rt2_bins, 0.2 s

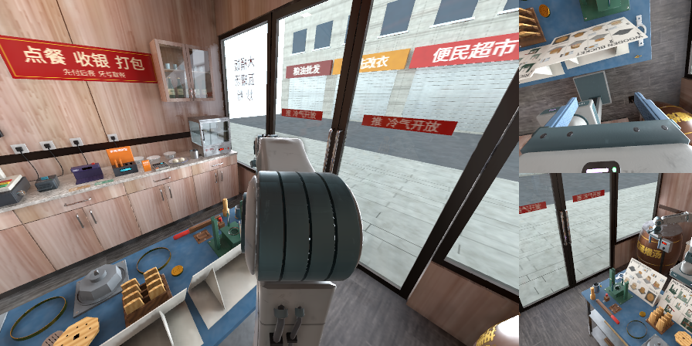R 337 -256 1218, 0 0 -100, -14 -99 0, 105. Base. Head -42 24. Camera -8 88 1581, 67 -61 -41, -67 -74 0

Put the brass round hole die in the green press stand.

0 155 147 103 128 129 100 12 128 128 128 128 128
